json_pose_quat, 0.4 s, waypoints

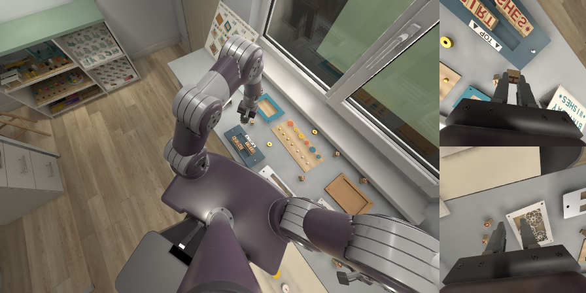R 59 -456 127, 0 0 -100, 50 87 0, 32. L 443 127 97, 0 1 -100, -8 100 1, 21. Base. Camera -10 26 815, 31 18 -93, 50 -87 0
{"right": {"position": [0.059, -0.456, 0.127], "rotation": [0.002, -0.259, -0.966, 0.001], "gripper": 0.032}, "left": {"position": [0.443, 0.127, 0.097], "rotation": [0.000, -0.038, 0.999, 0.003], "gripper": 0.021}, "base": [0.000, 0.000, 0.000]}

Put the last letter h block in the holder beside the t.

{"left": {"position": [0.376, 0.084, 0.075], "rotation": [-0.004, -0.430, 0.903, 0.005], "gripper": 0.000}}
